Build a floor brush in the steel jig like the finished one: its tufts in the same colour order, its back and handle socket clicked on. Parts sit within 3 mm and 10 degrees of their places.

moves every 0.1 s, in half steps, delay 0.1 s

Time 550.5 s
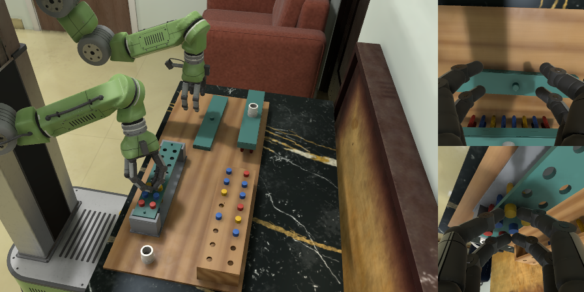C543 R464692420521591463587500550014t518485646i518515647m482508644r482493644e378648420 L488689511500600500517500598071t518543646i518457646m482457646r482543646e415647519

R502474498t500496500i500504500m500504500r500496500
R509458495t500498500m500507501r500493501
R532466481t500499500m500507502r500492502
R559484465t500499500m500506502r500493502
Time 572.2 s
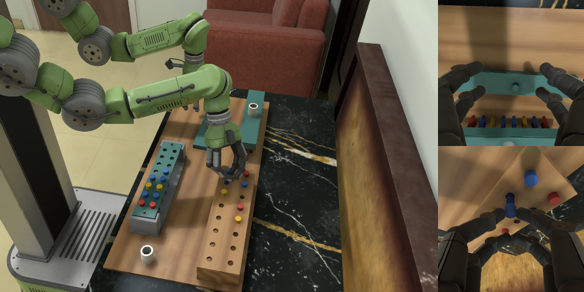C543 R517686427521591464586500550011t518486647i518513646m482508644r482494644e428637433 L489689511500600500517500598071t518543646i518457646m482457646r482543646e415647519

R457434505r500503499
R419470511t500508497m500497499
R398492513
R392498514
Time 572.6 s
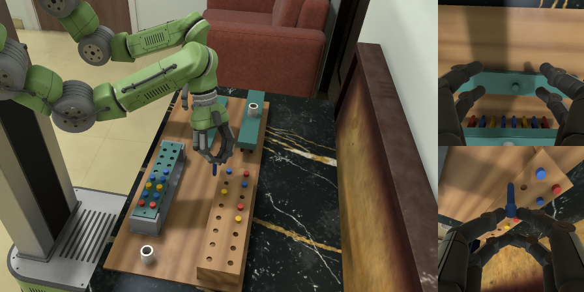C543 R505674429522591464586499551011t518487647i518514647m482508644r482494644e422638432 L489689511500600500517500598071t518543646i518457646m482457646r482543646e415647519

R390502516
R390502516500502502500
R392502516
R398504515
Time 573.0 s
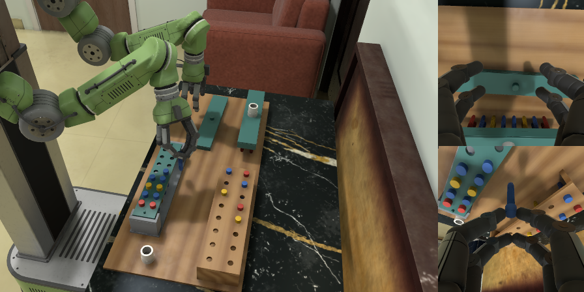C543 R482674432522591464586499550011t518487647i518514647m482508644r482494644e403644429 L488689511500600500517500598071t518543646i518457646m482457646r482543646e415647519

R421512509
R448520506
R473516502
hold
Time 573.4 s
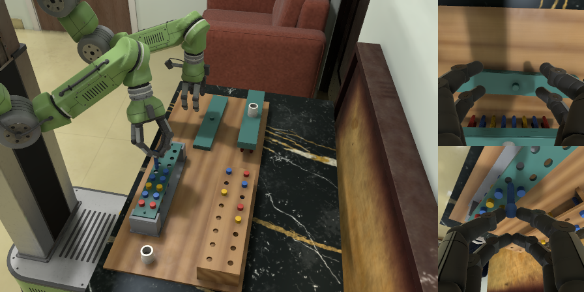C543 R467676435522591464586500550011t518487647i518514647m482508644r482494644e390645425 L488689511500600500517500598071t518543646i518457646m482457646r482543646e415647519

hold
hold
R498506500
R498516500
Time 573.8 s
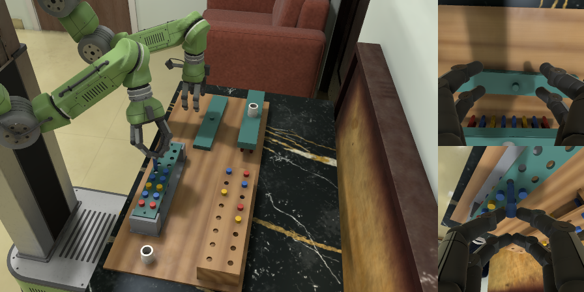C543 R467677435521591463587500550011t518487647i518514647m482508644r482494644e389646425 L489689511500600500517500598071t518543646i518457646m482457646r482543646e415647519

R498528500
R498536500
R498542500
R498544500
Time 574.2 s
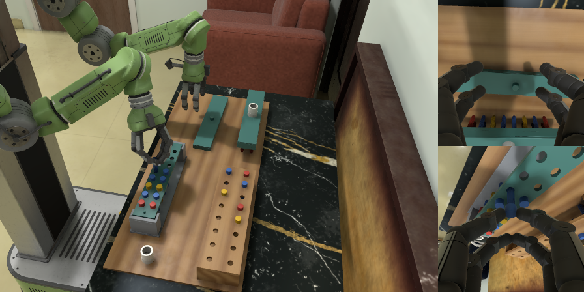C543 R467684434521591463587500550011t518487647i518514647m482508644r482494644e388647424 L488689511500600500517500598071t518543646i518457646m482457646r482543646e415647519

R498536500
R496526499
R498514500
R498504500
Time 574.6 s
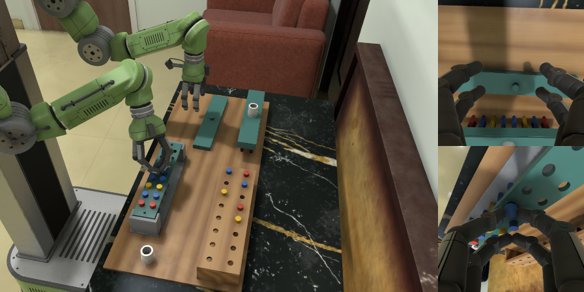C543 R467691434521591463587500550011t518487647i518514647m482508644r482494644e386649423 L488689511500600500517500598071t518543646i518457646m482457646r482543646e415647519

hold
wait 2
R498500500t500506498i500491497m500498499r500502499
R498502500t500502499i500497499m500499500r500501500
Rt500499500i500501500m500501500r500499500
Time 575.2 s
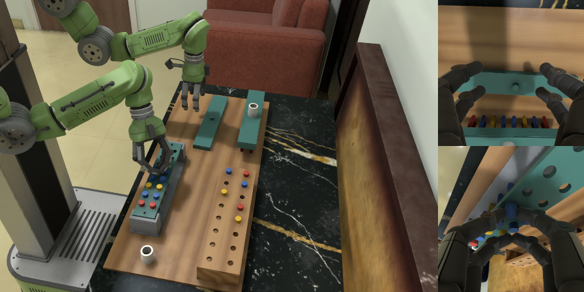C543 R467692434521591463587500550011t518487647i518514647m482508644r482494644e386649423 L488689511500600500517500598071t518543646i518457646m482457646r482543646e415647519

Rt500499500i500501500
Rt500498500i500502500m500502500r500498500
R500494500t500498500i500502500m500503500r500497500
R502474498t500495500i500505500m500507501r500492501
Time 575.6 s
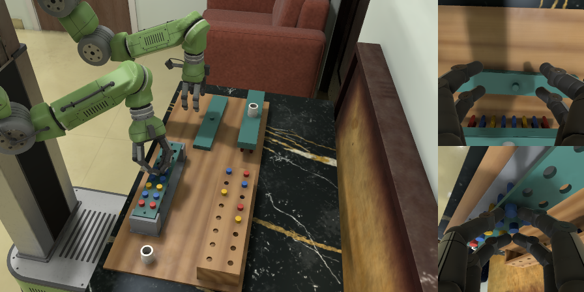C543 R467692434521591463587500550015t518485647i518516647m482509644r482493644e386649423 L488689511500600500517500598071t518543646i518457646m482457646r482543646e415647519

R507456493i500504500m500507502r500491502
R530466477m500507502r500491502
R558486459i500501499
R576496448m500503501r500496501
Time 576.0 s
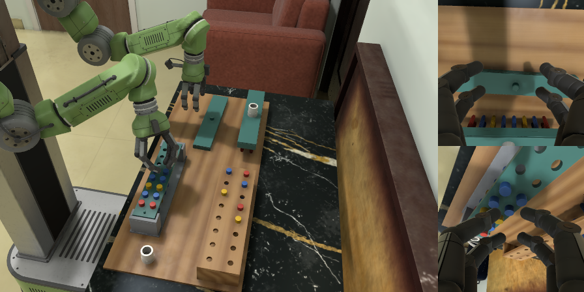C543 R472685431521591464587500550024t518480647i518520647m482517646r482484646e389648424 L488689511500600500517500598071t518543646i518457646m482457646r482543646e415647519

R583500443
R583502439m500502500
R583500441
R583500441m500501500r500499500
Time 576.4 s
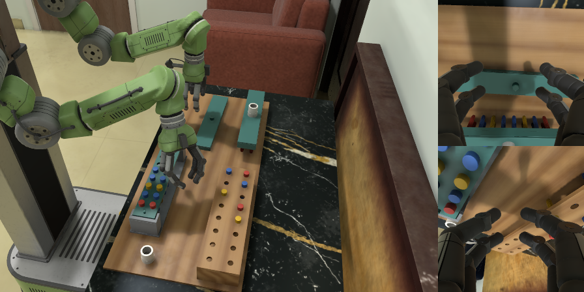C543 R490686418520591464587501550024t518480647i518520646m482519646r482481646e402647426 L489689511500600500517500598071t518543646i518457646m482457646r482543646e415647519

R583500441
R583502441
R585502441
R580500445
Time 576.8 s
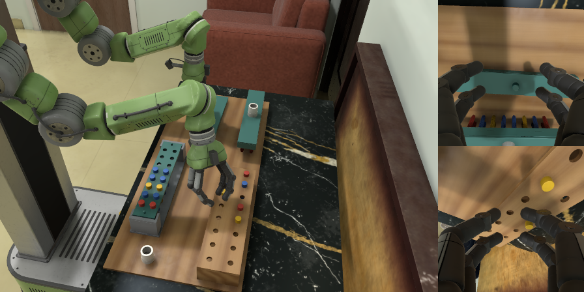C543 R509686405520591464587501550024t518480647i518520646m482520646r482480646e418643425 L488689511500600500517500598071t518543646i518457646m482457646r482543646e415647519

R571502451
R548510466
R528520480
R512528492
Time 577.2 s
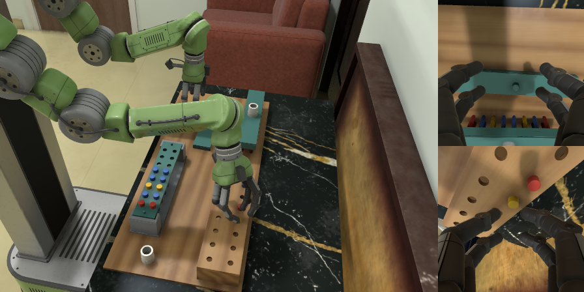C543 R523688396520591464587500550024t518480647i518520646m482520646r482480646e432636421 L489689511500600500517500598071t518543646i518457646m482457646r482543646e414647519

R502530498
R498520500
hold
hold
